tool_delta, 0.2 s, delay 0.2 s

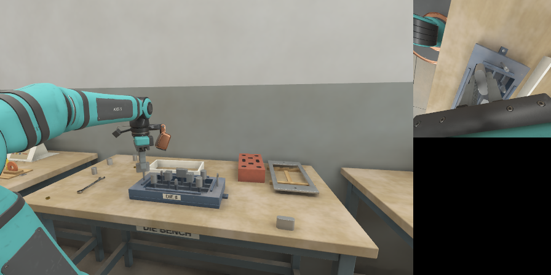R -256 275 758, -1 100 0, -41 -1 91, 18. Camera 408, 0 21 98, 100 1 0

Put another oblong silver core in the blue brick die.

R406443501501498560482
